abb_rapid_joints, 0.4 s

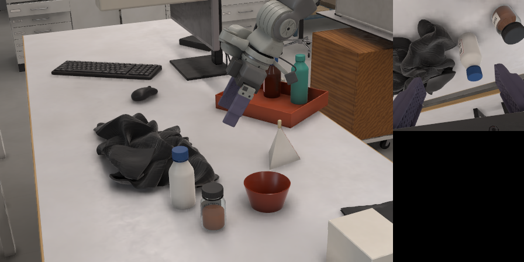R joints -11 40 -3 88 -14 24 28, 681 77 216, 48 -6 -88, 12 99 0, 94. Torso joints 353. Camera 923 1168 674, -14 -90 -41, -98 17 -5
MoveAbsJ [-11.5,40.5,-3.1,88.0,-14.0,24.4,27.6], vmax, fine, tool0;
g_MoveTo 94.0;
Set_torso [353.3];

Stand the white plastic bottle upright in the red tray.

MoveAbsJ [-17.3,49.5,-9.3,80.1,-15.5,18.5,34.4], vmax, fine, tool0;
